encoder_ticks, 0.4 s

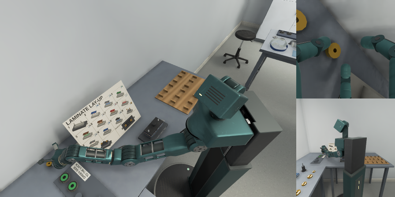R joints 0 63 51 -3 -67 96, 806 -102 47, 50 -67 -55, -53 -73 42, 55, tips 0 -35 153, 31 18 153, -31 18 152. Torso joints 525. Base. Camera 331 383 934, -5 -69 -72, -100 8 -1
2046,2767,2625,2015,1281,3141,55,0,-35,153,31,18,153,-31,18,152,525,0,0,2048

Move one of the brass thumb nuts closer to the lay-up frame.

2060,2770,2547,2025,1356,3129,55,0,-35,153,31,18,153,-31,18,152,525,0,0,2048
